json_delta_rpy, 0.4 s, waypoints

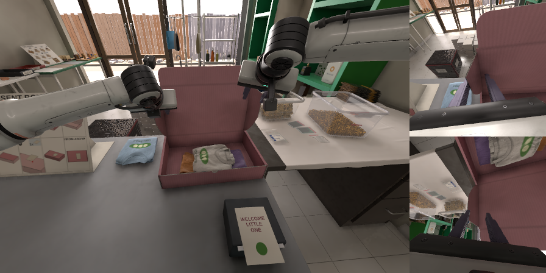R 625 -228 1061, 74 -20 -64, 35 93 11, 48. L 671 106 1001, 79 8 -61, 10 -99 0, 44. Base. Head -6 36. Camera 157 -9 1249, 80 -8 -59, -10 -99 0

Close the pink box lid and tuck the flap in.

{"right": {"position": {"x": 0.6, "y": 24.3, "z": 28.1}, "rotation": {"roll": 11.9, "pitch": 2.1, "yaw": -9.7}}, "left": {"position": {"x": 0.1, "y": 0.0, "z": -1.6}}, "base": {"forward": -0.1, "left": 0.0, "turn_left": 0.0}}
